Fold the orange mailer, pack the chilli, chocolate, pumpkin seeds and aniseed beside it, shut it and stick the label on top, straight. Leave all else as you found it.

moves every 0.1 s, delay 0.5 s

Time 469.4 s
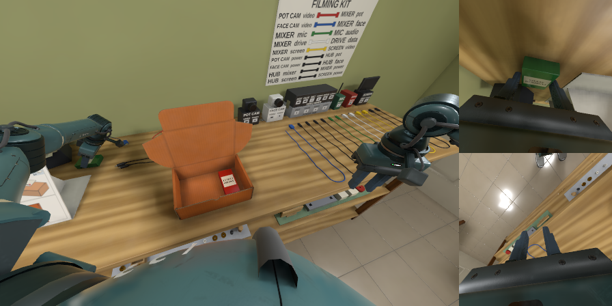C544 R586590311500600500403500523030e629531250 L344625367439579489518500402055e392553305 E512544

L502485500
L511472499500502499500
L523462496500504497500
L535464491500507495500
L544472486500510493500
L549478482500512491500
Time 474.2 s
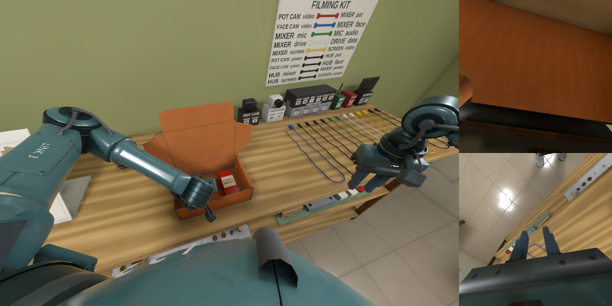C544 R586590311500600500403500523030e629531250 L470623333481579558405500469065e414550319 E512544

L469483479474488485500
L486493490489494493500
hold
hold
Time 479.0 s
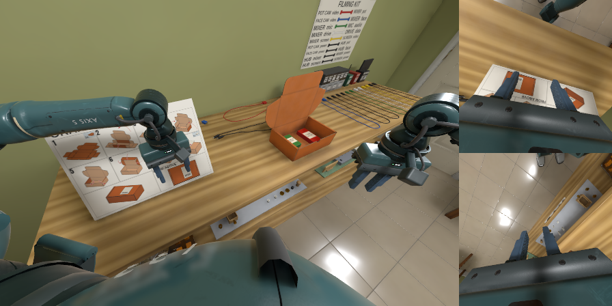C544 R586589311500600500403500523030e629530250 L459594323500600500417500445065e387539301 E512544

B477531493
B478530493
B479528494
B480526494
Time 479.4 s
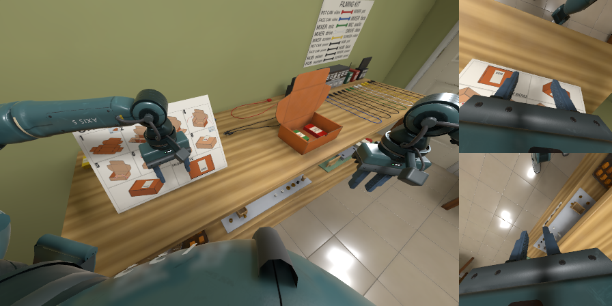C544 R587589311500600500403500523030e631530251 L459594323500600500417500445065e389539302 E512544

B481524494
B482523495
B484521495
B486519496
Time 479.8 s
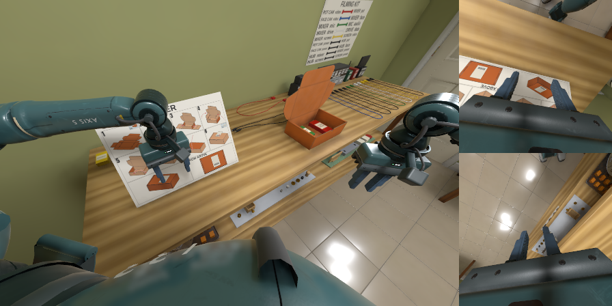C544 R587589311500600500403500523030e629530250 L459594323500600500417500445065e387539301 E512544

B487517496
B489515497
B490513497
B492511497
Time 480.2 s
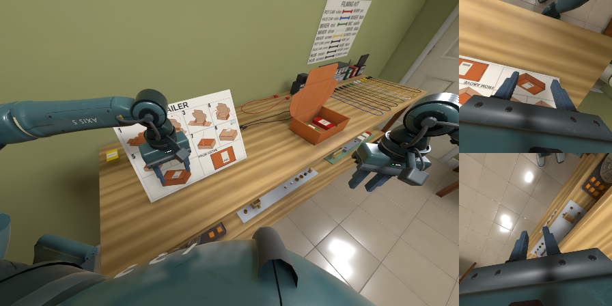C544 R586589311500600500403500523030e630530250 L459594323500600500417500445065e388539302 E512544

B493509498
B495507499
B496504499
B498502499
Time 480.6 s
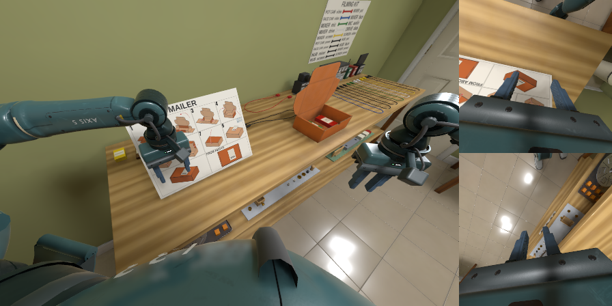C544 R586589311500600500403500523030e630530250 L459594323500600500417500445065e388539301 E512544

hold
hold
hold
hold
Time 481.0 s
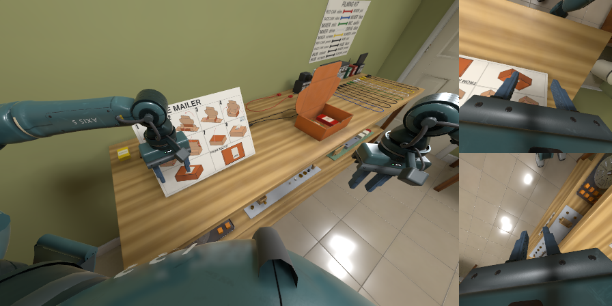C544 R587589311500600500403500523030e629530250 L459594323500600500417500445065e387539301 E512544

L474500496500500500506
L448501492
L436502489
L437502490
L439502494
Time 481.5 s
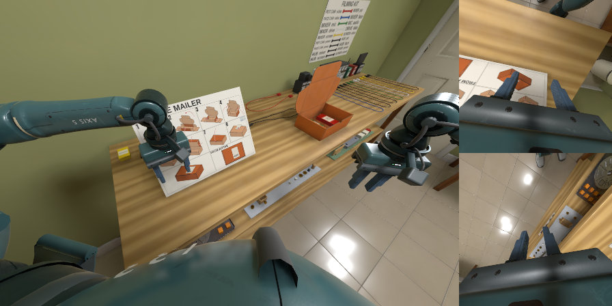C544 R586589311500600500403500523030e629530249 L459594323500600500417500445065e387539301 E512544

L440502500500500501500
L444502516502500502500
L451503533504500503500
L459504545504499504500
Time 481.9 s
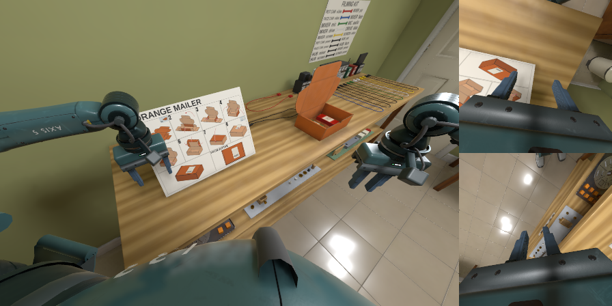C544 R587589311500600500403500523030e629530250 L441594321500600501417501445071e375540284 E512544

L466504552504499504500
L469503554505500504500
L469503555505500504500
L469503555505500503500
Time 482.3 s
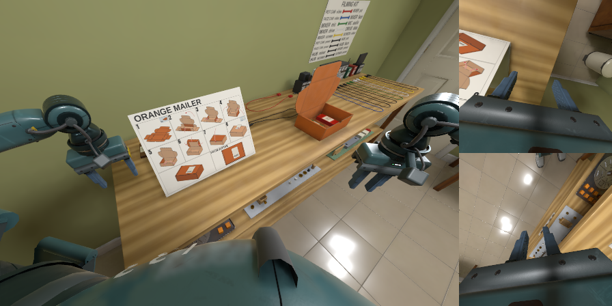C544 R587589311500600500403500523030e629530250 L413595324499600503417501445071e368540263 E512544

Re500501500 L469504555505500503500e514498533
L469504555505499504500
L471505554506499504500
L478521542505500503500
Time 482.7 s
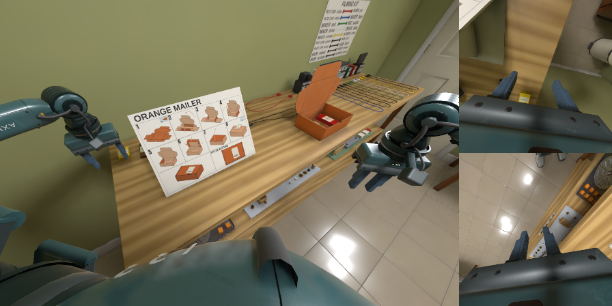C544 R586589311500600500403500523030e629530249 L399597343494599508417500444071e370541270 E512544

L485534529504500503500
L493529515
L500515506
L502505502
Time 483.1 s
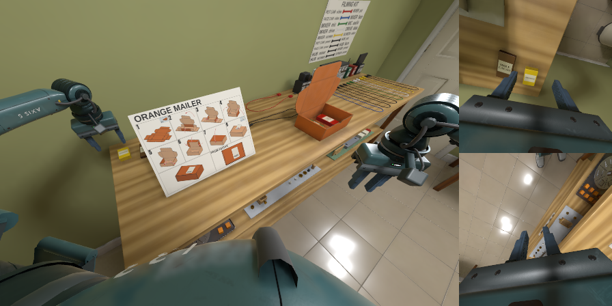C544 R586590311500600500403500523030e629531250 L385598366490598515417500444071e375541284 E512544

hold
hold
hold
L501500500
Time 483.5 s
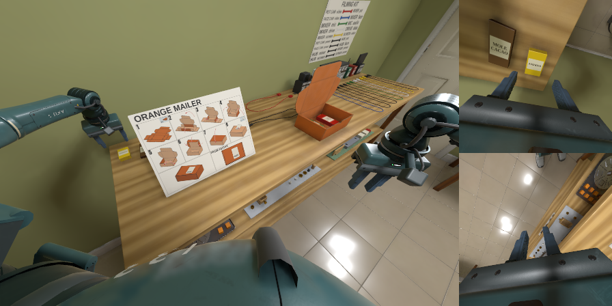C544 R586590311500600500403500523030e629531249 L377609378487597519418500443071e381544294 E512544

L500507501501501500500
L499519503
L498528503500501500500
L499530502500502500500
L500526500
